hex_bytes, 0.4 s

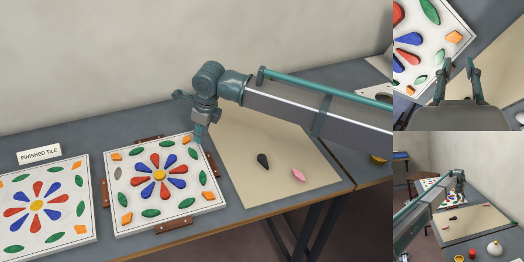R -13 718 716, -12 99 11, 47 -4 88, 31. Base. Camera 780, -3 70 71, 100 4 0

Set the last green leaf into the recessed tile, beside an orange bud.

794D528346E785DC88AD6800800800
